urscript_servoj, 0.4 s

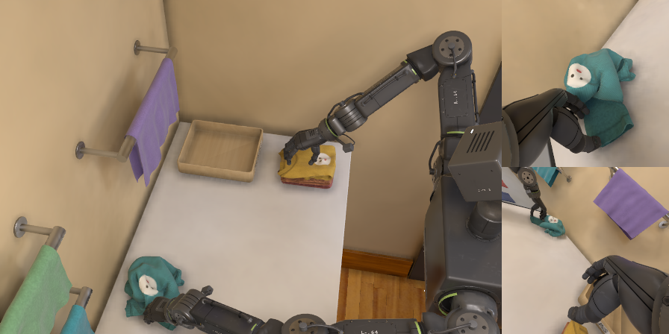R joints -3 122 -14 130 59 -16 58, 455 -321 1001, 17 5 -98, 95 26 17, 51, tips 13 7 104, 17 71 106, 3 71 105, -10 71 102, -24 73 92. L joints 79 13 -107 35 96 -31 7, 733 131 822, 4 -1 -100, -95 31 -4, 40, tips 13 -13 105, 18 -65 106, 3 -66 106, -11 -66 102, -23 -68 92. Torso joints 695. Base. Camera 395 707 2121, 13 -65 -75, -98 -19 0
servoj([-0.0558, 2.1310, -0.2478, 2.2695, 1.0279, -0.2879, 1.0123]) # right
rq_move(95) # right
set_thumb([0.013, 0.007, 0.104]) # right
set_index([0.017, 0.071, 0.106]) # right
set_middle([0.003, 0.071, 0.105]) # right
set_ring([-0.010, 0.071, 0.102]) # right
set_little([-0.024, 0.073, 0.092]) # right
servoj([1.3851, 0.2251, -1.8741, 0.6095, 1.6712, -0.5373, 0.1156]) # left
rq_move(128) # left
set_thumb([0.013, -0.013, 0.105]) # left
set_index([0.018, -0.065, 0.106]) # left
set_middle([0.003, -0.066, 0.106]) # left
set_ring([-0.011, -0.066, 0.102]) # left
set_little([-0.023, -0.068, 0.092]) # left
set_torso([0.695])
set_base([0.000, 0.000, 0.0000])

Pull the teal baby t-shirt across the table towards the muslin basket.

servoj([-0.0645, 2.1314, -0.2407, 2.2657, 1.0300, -0.2876, 1.0119]) # right
rq_move(93) # right
set_thumb([0.013, 0.008, 0.104]) # right
set_index([0.018, 0.071, 0.106]) # right
set_middle([0.004, 0.070, 0.105]) # right
set_little([-0.023, 0.073, 0.091]) # right
servoj([1.3438, 0.1840, -1.8365, 0.5178, 1.6993, -0.5331, 0.0373]) # left
rq_move(126) # left
set_little([-0.023, -0.067, 0.092]) # left
set_base([0.000, 0.000, 0.0003])
